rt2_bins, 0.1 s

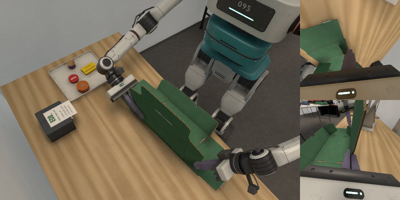R 560 -94 68, 7 90 -42, 99 -11 -7, 3. L 577 199 65, 19 -54 -82, 95 -12 30, 0. Base. Camera 925 217 947, -42 -33 -85, -66 75 4

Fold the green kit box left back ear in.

0 128 128 128 128 128 128 254 120 121 128 130 124 129 255 128 128 128
